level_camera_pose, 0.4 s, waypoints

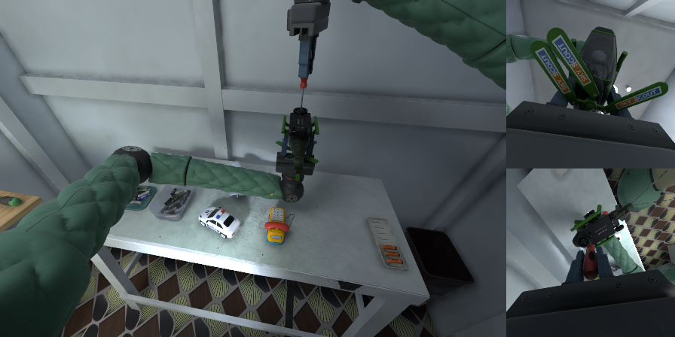R 121 126 507, 6 100 0, -48 3 -88, 22. L 124 288 487, -1 -100 0, -99 1 15, 57. Base. Head 9 39. Camera 684, 0 64 77, 100 0 0
R530531377506600500452503412022 L531572372499400500401501515057 B500500500 E500500

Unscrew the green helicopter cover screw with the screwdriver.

R530532377506600500539498408000 L531571372499400500401501515047 E502497
